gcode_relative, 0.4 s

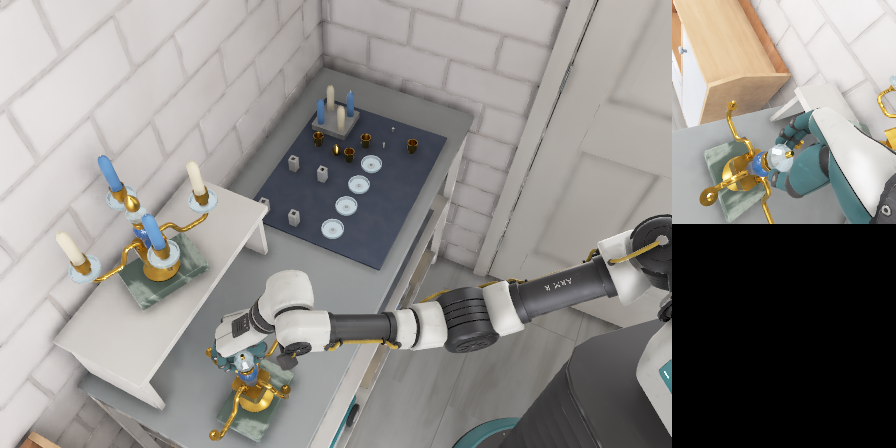R 688 -318 219, 0 0 -100, 100 -9 0, 31, tips 15 23 124, 24 69 125, 6 68 125, -10 43 56, -22 41 51. Base. Camera 626 144 1272, -15 -56 -82, -96 27 -1

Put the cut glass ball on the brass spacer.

G91 G1 X0.0 Y0.0 Z0.0 A0.0 B0.0 C0.0 S29.6
M100 (thumb) -0.9 -12.3 2.2
M100 (index) 0.4 6.6 1.8
M100 (middle) 0.1 5.8 1.8
